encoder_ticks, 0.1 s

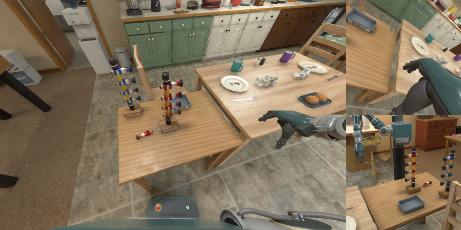R joints 9 141 -46 133 -32 1 155, 358 -379 263, 4 2 -100, 100 3 4, 96, tips 15 -12 123, 24 105 124, 6 106 125, -10 40 66, -22 39 60. Torso joints 637. Base. Head 0 51. Camera 127 -4 653, 63 1 -78, 1 -100 0
2155,3657,1530,3567,1681,2057,3811,96,15,-12,123,24,105,124,6,106,125,-10,40,66,-22,39,60,637,0,0,2048,2052,2631

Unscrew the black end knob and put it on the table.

2183,3622,1547,3577,1676,2026,3794,96,15,-12,123,24,105,124,5,106,125,-10,40,67,-22,39,60,637,0,0,2048,2052,2631
